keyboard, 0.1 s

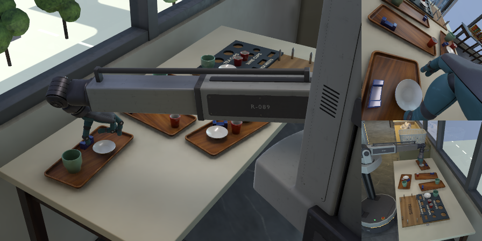R -255 865 1213, 0 100 0, 86 0 51, 86, tips 15 -3 122, 24 98 121, 6 98 123, -9 32 79, -18 32 70. Base. Camera 1755, -1 56 83, 100 2 0

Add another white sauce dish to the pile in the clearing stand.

> f5 w1
